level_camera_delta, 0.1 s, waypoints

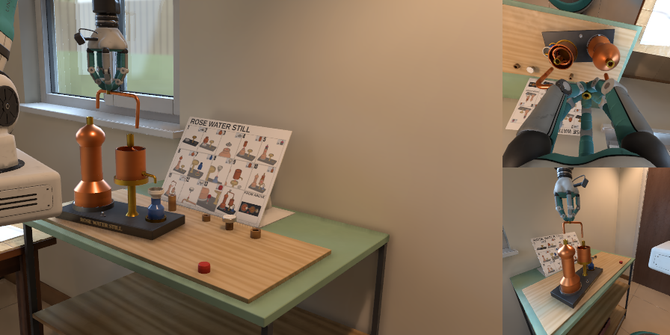R -380 101 1372, 0 100 0, -13 0 99, 9, tips 0 -12 147, 12 -4 146, 8 11 146, -7 10 147, -11 -4 147. Base. Camera 492, 1 23 97, 100 -3 0

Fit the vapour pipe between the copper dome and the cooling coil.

R479505493500501501491t500510494i489503494m493491493r510486490l510505494 B500500500
